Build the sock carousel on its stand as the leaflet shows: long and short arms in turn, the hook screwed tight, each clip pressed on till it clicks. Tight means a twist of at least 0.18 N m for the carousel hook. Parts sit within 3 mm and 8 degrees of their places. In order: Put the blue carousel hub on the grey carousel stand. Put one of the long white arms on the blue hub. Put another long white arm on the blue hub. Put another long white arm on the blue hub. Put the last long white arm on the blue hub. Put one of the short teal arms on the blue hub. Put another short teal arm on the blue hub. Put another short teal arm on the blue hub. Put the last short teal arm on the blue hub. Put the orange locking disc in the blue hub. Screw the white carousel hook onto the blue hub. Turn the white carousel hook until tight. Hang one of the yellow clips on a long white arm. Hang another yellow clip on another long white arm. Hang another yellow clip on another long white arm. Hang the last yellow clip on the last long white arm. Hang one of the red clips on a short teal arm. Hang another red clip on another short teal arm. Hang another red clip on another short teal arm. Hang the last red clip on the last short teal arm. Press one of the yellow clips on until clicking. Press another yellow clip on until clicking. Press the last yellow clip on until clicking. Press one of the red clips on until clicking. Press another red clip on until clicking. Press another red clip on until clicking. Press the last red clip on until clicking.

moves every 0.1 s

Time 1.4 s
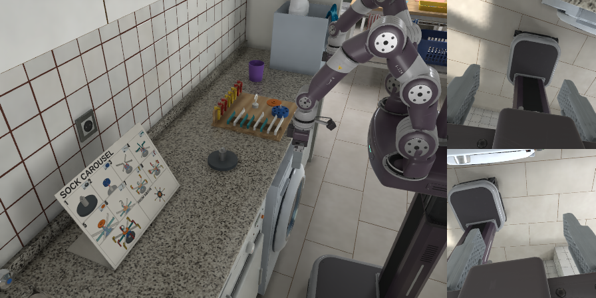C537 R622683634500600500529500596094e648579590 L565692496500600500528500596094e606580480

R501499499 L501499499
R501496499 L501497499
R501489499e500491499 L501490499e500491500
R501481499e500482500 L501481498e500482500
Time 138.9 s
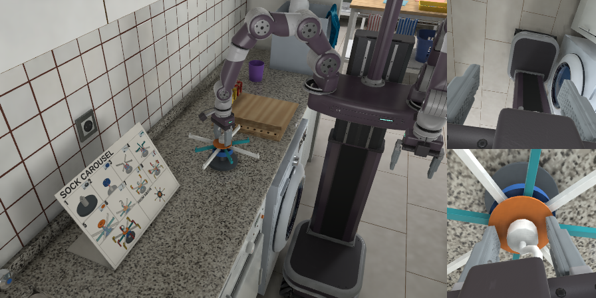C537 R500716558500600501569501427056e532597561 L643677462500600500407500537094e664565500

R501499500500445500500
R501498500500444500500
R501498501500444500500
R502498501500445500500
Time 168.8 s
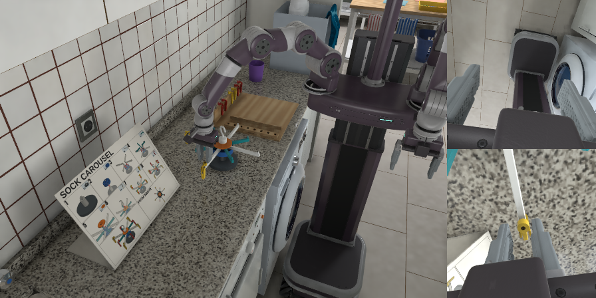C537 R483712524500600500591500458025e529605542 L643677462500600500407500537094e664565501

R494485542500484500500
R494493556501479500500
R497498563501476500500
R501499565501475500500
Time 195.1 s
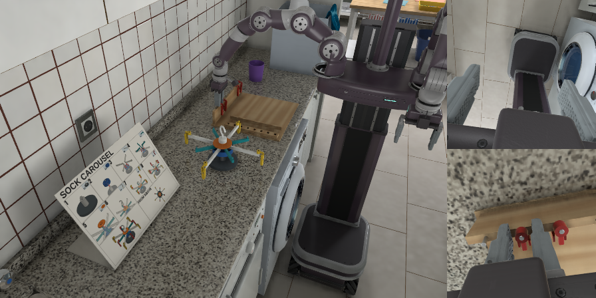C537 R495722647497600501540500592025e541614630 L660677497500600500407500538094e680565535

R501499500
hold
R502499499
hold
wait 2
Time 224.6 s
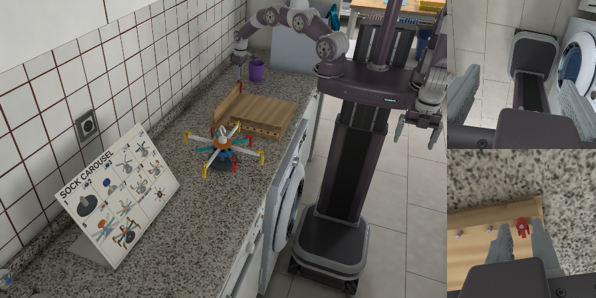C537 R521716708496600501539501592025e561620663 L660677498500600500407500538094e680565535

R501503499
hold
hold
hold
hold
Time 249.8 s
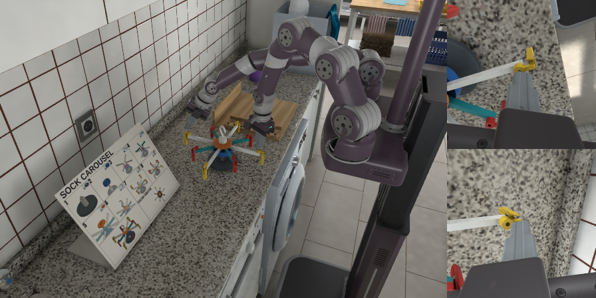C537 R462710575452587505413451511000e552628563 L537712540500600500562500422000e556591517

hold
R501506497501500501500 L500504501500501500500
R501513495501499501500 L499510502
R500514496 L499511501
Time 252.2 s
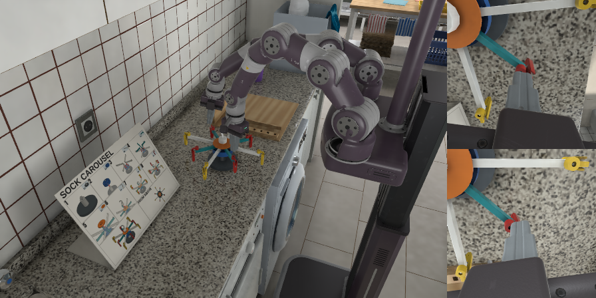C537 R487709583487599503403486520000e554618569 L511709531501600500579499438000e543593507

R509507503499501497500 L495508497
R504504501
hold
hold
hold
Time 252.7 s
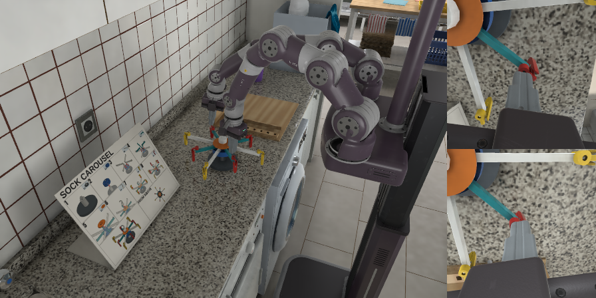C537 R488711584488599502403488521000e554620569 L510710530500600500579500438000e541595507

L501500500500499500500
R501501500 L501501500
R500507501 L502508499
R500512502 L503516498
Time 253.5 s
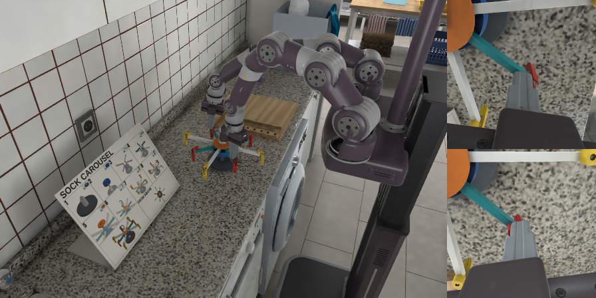C537 R487716584487599503403487521000e553625570 L511717530499600500580500440000e540600509

R502513500500500499500 L501511499
R502514500 L501512499
hold
hold
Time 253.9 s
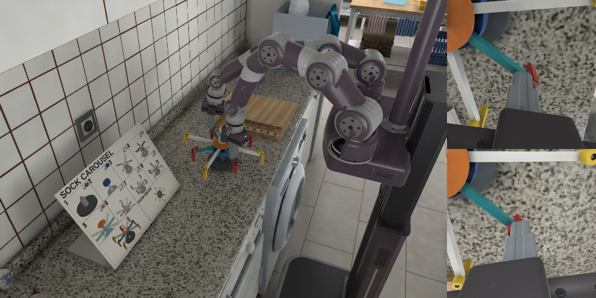C537 R487716584487599503403487521000e553626570 L511717530499600500580501440000e539601509

R502509500 L501507499
R502503499 L501501499
R502495499 L501493499
R503486499 L501485499
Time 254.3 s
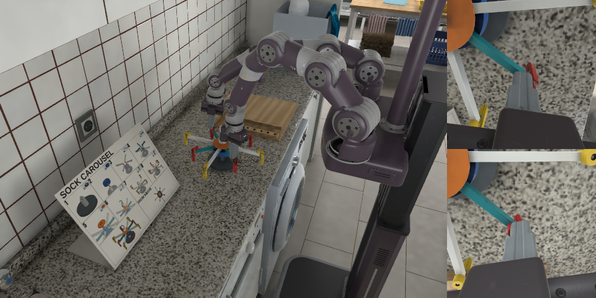C537 R487716585489599502403488521000e553625570 L511716530500600500580500440000e540599509

R505480499 L499481500
R512481498500499499500 L495482500
R527486495500498498500 L479486503501499501500
R541491492500498497500 L462490509502498503500
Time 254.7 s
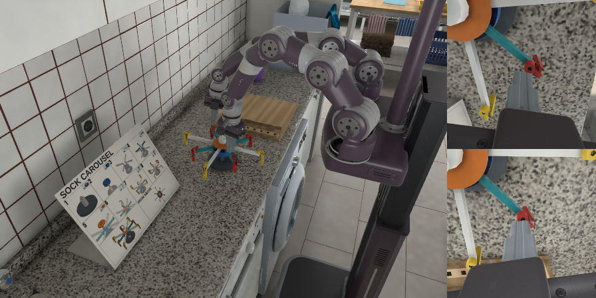C537 R493708584489599502402489519000e556614569 L506709531499600500580501440000e540596507

R549495488499498495500 L453495514503498504500
R552498483499497494500 L450499519503498504500
R550499478499497495500 L453500522503498504500
R545500475499497495500 L458500524503498504500
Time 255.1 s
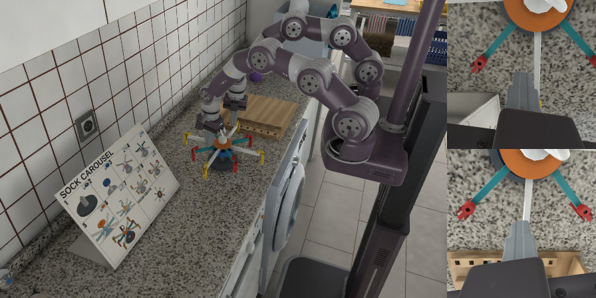C537 R514707576495600501401495516000e564599566 L485708539494600504582507443000e533606508

R536502476499498495500 L467502523502498504500
R527504480499498496500 L476505519502498503500
R516507488 L486507512
R506508495500500499500 L495508505501500502500
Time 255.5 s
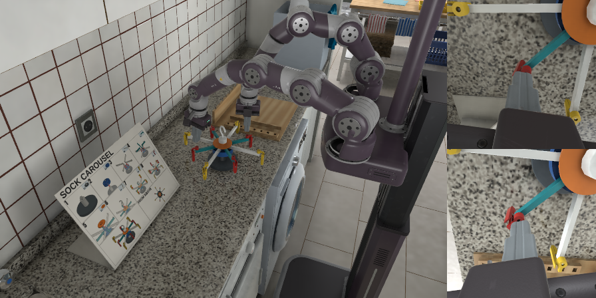C537 R525709568500600500401500513000e566596562 L473710547491599506583510445000e529619510

R503505498 L499505501
hold
hold
L502499500
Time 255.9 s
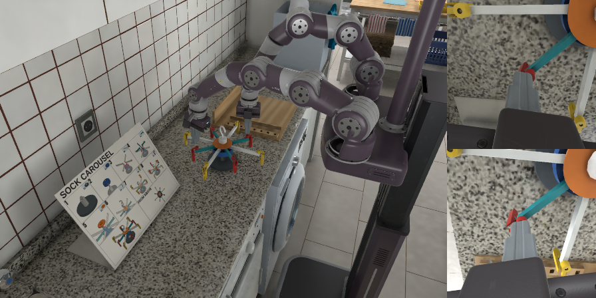C537 R526711568500600500401500513000e566597562 L473711547490599506583512445000e529620511

hold
hold
R501508501 L500507498
R501515502500501500500 L500514497
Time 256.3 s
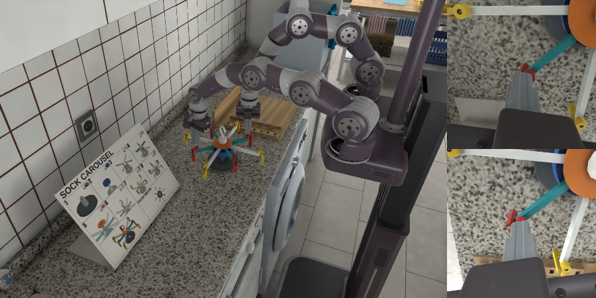C537 R526712568500600500401500513000e565598562 L473713547490599506583512445000e529621511

R501514502 L500514498
R501510500 L500511499
R501508499 L501508499
R501511500 L502511499
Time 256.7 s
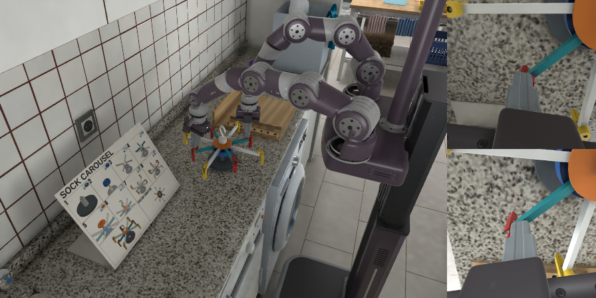C537 R526716568500600500401500514000e564601563 L472716547489599507582513445000e528625511

R501512500 L502513499
R501512500 L502514499
R501512500
R501511500
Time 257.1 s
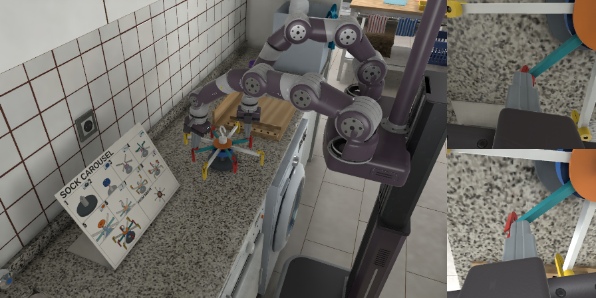C537 R526717568499600500401499514000e563602563 L472716547488599507582514445000e528626511

R501507500 L502509499
R501502500 L502504499
R501494500 L502495499
R501487500 L502487499
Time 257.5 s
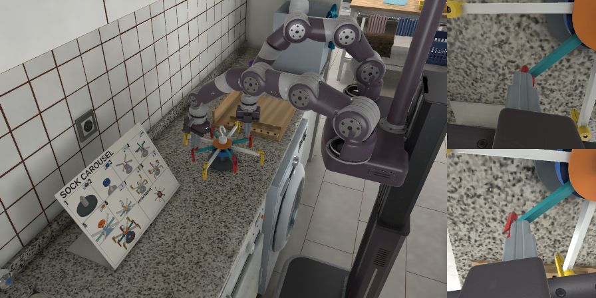C537 R526716569501600500401500514000e564601563 L472716547490599506583512445000e529624511

R502487499 L502487499
hold
R502498499
hold
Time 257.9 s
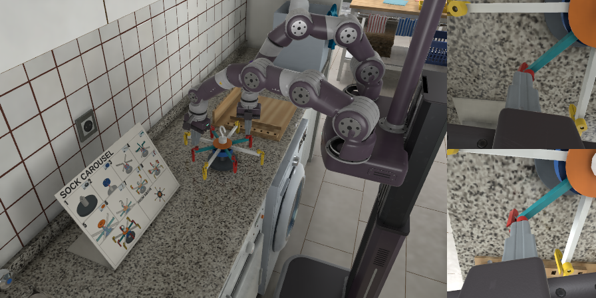C537 R526713568500600500401500514000e565598562 L473713547490599506583512445000e529621510

hold
hold
hold
R501499499
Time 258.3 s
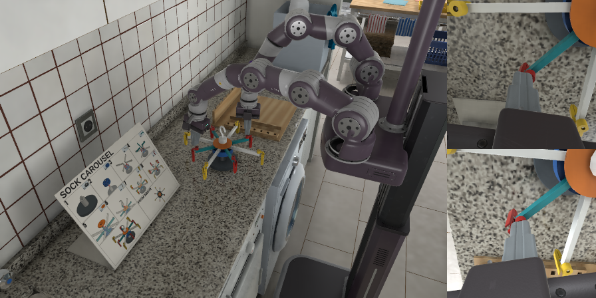C537 R526713569500600500401500514000e565598562 L472713547490599506583512445000e529621510

hold
R501500500
hold
hold
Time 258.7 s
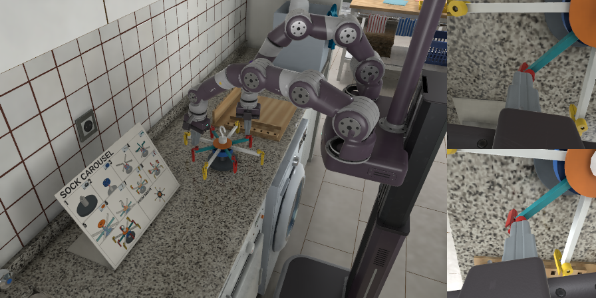C537 R526713569500600500401500514000e565598563 L472713547490599506583512445000e529621510

R501492500500500500540 L501490499500499500540
R503482500500500500540 L502479498500499500540
R509468500500500500540 L505464492499500499540
R519457501500500500520 L508453485499501498520
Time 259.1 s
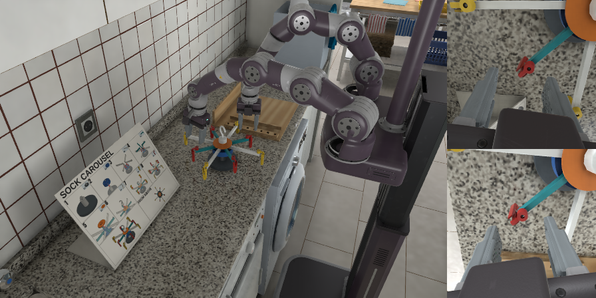C537 R527705569500600500401500514053e569592562 L473705546490599506583511445056e530614509

R533457503 L512454472498500496500
R545463504 L516463461496500495500
R551475505 L516477460496500495500
R552486505499500499500 L515490464497500495500
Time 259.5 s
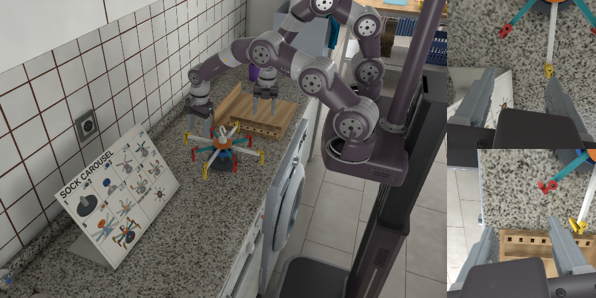C537 R545690570499600500401499514060e585576562 L479689531496600502583505445060e533596501

R545493505 L510497475498500495500
R536497504500500499500 L506499485498500497500
R524500503 L503500492
R515500502
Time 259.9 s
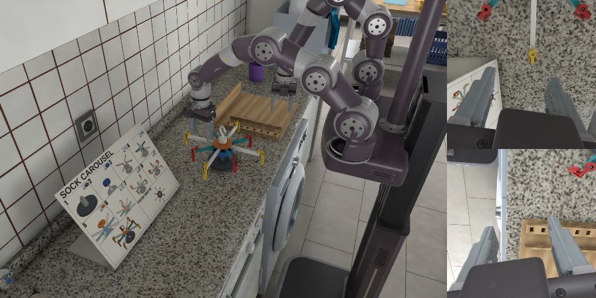C537 R560688572499600499401499514060e595571563 L481688524500600500583500445060e534593498

R508499500
hold
hold
hold
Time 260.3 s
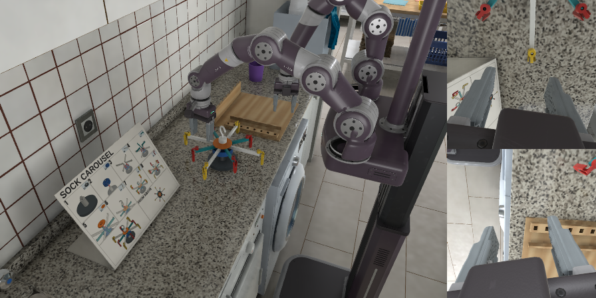C537 R562688572500600499401500514060e596571563 L482688524500600500583500445060e534593498

hold
hold
hold
hold
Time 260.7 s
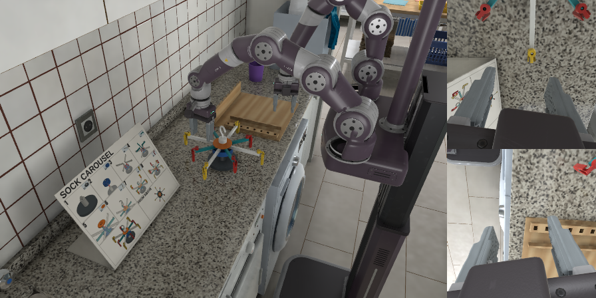C537 R562688572500600499401500514060e596571563 L482688524500600500583500445060e534593498

hold
hold
hold
hold
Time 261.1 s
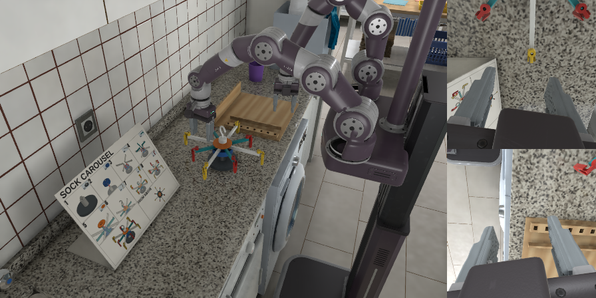C537 R562688572500600499401500514060e596571563 L482688524500600500583500445060e534593498

done
